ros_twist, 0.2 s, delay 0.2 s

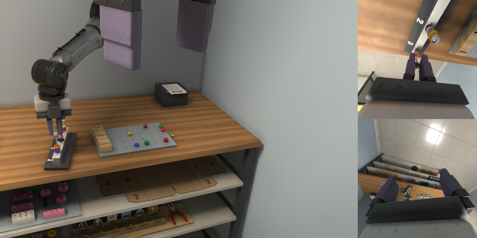R 632 -125 528, 0 0 -100, 0 -100 0, 94. L 31 117 114, 0 0 -100, 46 89 0, 13. Base. Camera 855 -385 610, -54 73 -43, 78 62 8

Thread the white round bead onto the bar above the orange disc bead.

right_twist: {linear: {x: 0.000, y: 0.000, z: 0.000}, angular: {x: 0.00, y: 0.00, z: 0.00}}
right_gripper: {position: 0.094}
left_twist: {linear: {x: 0.001, y: 0.001, z: -0.057}, angular: {x: 0.00, y: 0.00, z: 0.00}}
left_gripper: {position: 0.000}
cmd_vel: {linear: {x: 0.000, y: 0.000}, angular: {z: 0.00}}
